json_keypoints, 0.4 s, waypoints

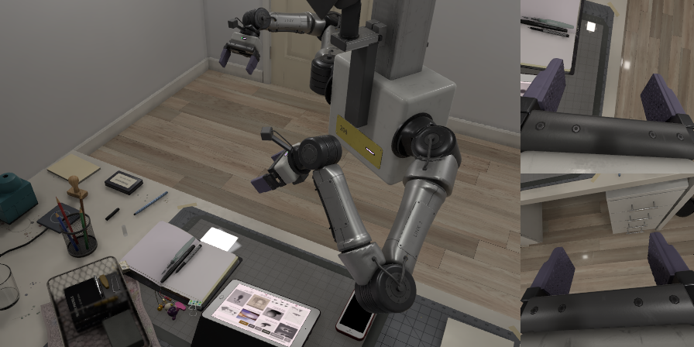R 240 -465 295, 67 42 -61, 55 -83 3, 91. L 413 63 273, 37 -66 -65, -85 -53 5, 94. Base. Camera 889 911 1037, -37 -69 -62, -88 48 -1
{"right": {"points": [159.1, -515.6, 368.1, 209.1, -419.1, 292.9, 270.1, -511.5, 296.5]}, "left": {"points": [367.7, 143.1, 351.1, 364.5, 33.4, 276.4, 460.7, 93.6, 270.3]}, "base": [0.0, 0.0, 0.000]}

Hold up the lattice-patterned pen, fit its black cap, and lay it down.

{"right": {"points": [291.4, -471.9, 321.3, 351.1, -390.7, 245.9, 392.4, -454.4, 248.2]}, "left": {"points": [405.8, 90.9, 326.4, 447.5, 10.5, 239.0, 490.2, 73.2, 234.7]}, "base": [0.0, 0.1, 0.000]}
